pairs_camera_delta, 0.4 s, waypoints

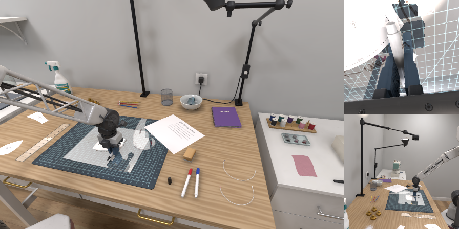R -281 173 850, 3 84 55, 96 12 -24, 11. Camera 624, -3 -84 -55

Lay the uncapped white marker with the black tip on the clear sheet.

position x=+0 y=+3 z=+2 grip=-11
